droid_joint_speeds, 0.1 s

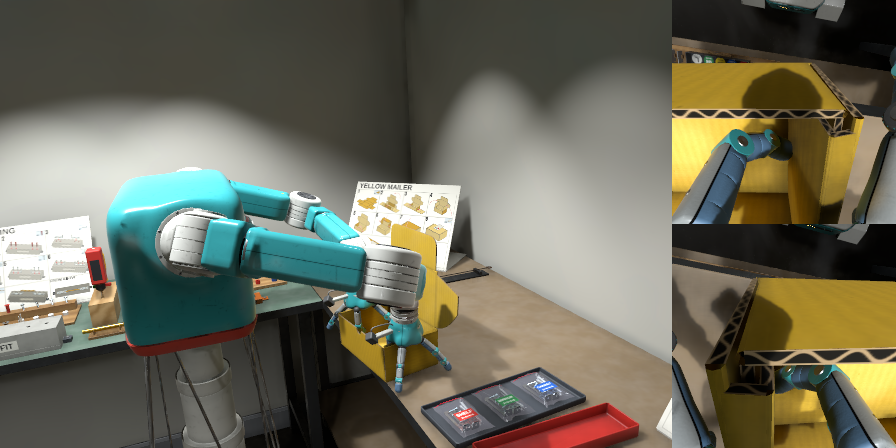R joints 70 45 -89 96 79 -62 11, 439 -165 831, 1 10 -100, 55 83 9, 126, tips 0 -94 109, -7 0 111, 0 55 124, -94 0 109. L joints 71 19 -80 87 71 -79 47, 402 10 847, 1 -2 -100, -81 59 -2, 126, tips 0 90 113, 0 0 115, 0 -100 105, -94 0 109. Torso joints 491. Base. Camera 27 -1158 1461, 26 93 -26, 95 -29 -8

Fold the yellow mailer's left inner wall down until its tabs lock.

[0.00, 0.00, 0.00, 0.00, 0.00, 0.00, 0.00, 0.04, 0.000, 0.000, 0.000, 0.000, 0.000, 0.000, 0.000, 0.000, 0.000, 0.000, 0.000, 0.000, 0.00, 0.06, 0.01, 0.04, 0.01, 0.00, -0.02, 0.00, 0.000, 0.000, 0.000, 0.000, 0.000, 0.000, 0.000, 0.000, 0.000, 0.000, 0.000, 0.000, 0.000, 0.000, 0.000, 0.00]
